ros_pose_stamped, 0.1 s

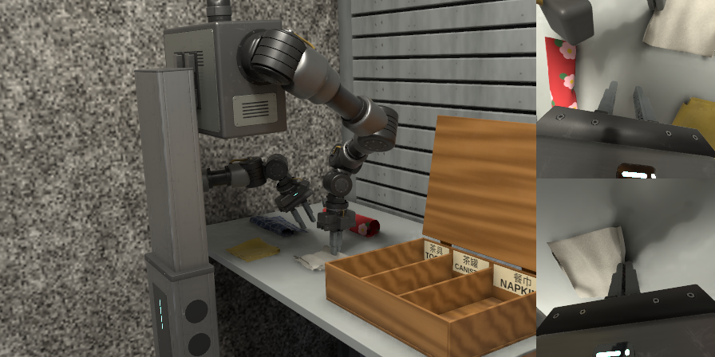R 385 5 22, -7 1 -100, 100 1 -7, 3. L 380 154 81, 40 -15 -90, -91 -1 -41, 30. Base. Camera -636 -1492 639, 46 86 -21, 87 -48 -6
right_pose: {position: {x: 0.3847, y: 0.0051, z: 0.0222}, orientation: {x: -0.704, y: -0.710, z: 0.021, w: 0.025}}
right_gripper: {position: 0.0026}
left_pose: {position: {x: 0.3804, y: 0.1537, z: 0.0806}, orientation: {x: -0.681, y: 0.699, z: -0.200, w: 0.094}}
left_gripper: {position: 0.0298}
base: {forward: 0.0000, left: 0.0000, turn_left: 0.000}

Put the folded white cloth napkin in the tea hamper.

right_pose: {position: {x: 0.3819, y: 0.0055, z: 0.0391}, orientation: {x: -0.704, y: -0.710, z: 0.017, w: 0.024}}
right_gripper: {position: 0.0000}
left_pose: {position: {x: 0.3801, y: 0.1534, z: 0.0808}, orientation: {x: -0.681, y: 0.699, z: -0.200, w: 0.094}}
